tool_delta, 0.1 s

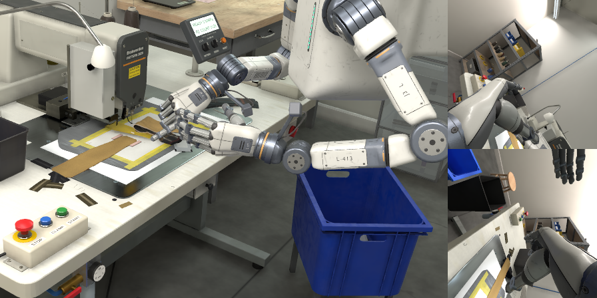R -85 665 1431, -65 73 18, -34 -7 -94, 71, tips 16 -12 123, 15 105 124, 6 44 74, -10 40 66, -22 39 60. L 7 533 1256, -59 -13 80, 80 4 60, 96, tips 15 12 123, 21 -106 124, 4 -106 125, -13 -107 122, -28 -104 102. Camera 813, 4 44 90, 100 -9 0

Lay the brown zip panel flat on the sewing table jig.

done
